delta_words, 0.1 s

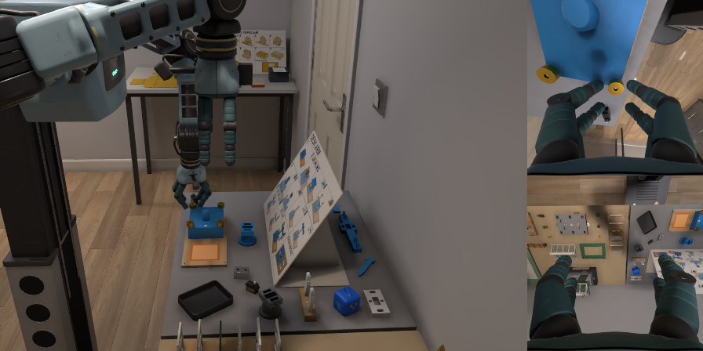R -67 280 715, 0 100 0, -7 0 100, 112, tips 19 -66 131, 19 66 131, -19 66 131, -19 -66 131. L -205 705 1294, -4 99 16, -96 0 -28, 29, tips 19 23 131, 19 -23 131, -19 -23 131, -19 23 131. Base. Camera 1572, 1 43 90, 100 -2 0

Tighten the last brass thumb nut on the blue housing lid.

R right 0t500500500i500500500m500500500r500500500 L left 1 up 1 away 5 cw 1 tipleft 1 close 2t500499500i500501500m500501500r500500500 B500500500
